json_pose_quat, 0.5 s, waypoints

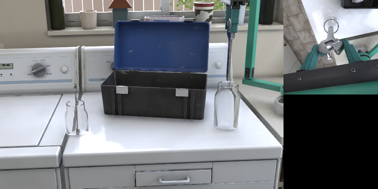R 358 -117 357, 1 0 -100, -71 -70 0, 55. Camera 1419 468 551, -69 -64 -33, -67 74 -2
{"arm": {"position": [0.358, -0.117, 0.357], "rotation": [0.000, -0.922, 0.387, -0.004], "gripper": 0.055}}

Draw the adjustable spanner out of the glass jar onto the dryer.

{"arm": {"position": [0.388, -0.134, 0.361], "rotation": [0.001, -0.927, 0.374, -0.029], "gripper": 0.045}}
